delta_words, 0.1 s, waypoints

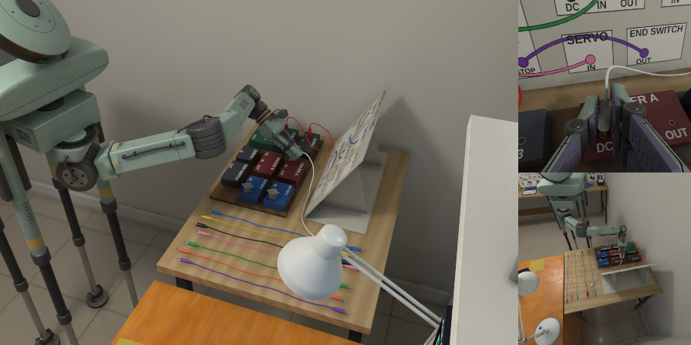R 125 979 1365, 67 61 -42, -52 -1 -85, 11. Base. Camera 1059, 0 61 79, 100 0 0

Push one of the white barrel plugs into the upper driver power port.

R left 3 away 2 tipleft 1 close 11 B500500500
